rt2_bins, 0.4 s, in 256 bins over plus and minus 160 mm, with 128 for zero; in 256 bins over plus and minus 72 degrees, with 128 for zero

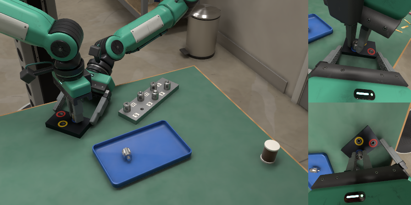R 647 -143 32, 0 0 -100, -100 -3 0, 18. L 627 -138 17, 48 -76 -43, -85 -53 0, 100. Camera 1287 -364 594, -64 46 -62, 57 82 2

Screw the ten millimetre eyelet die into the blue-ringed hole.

0 128 128 128 128 128 95 255 128 128 128 128 128 128 47
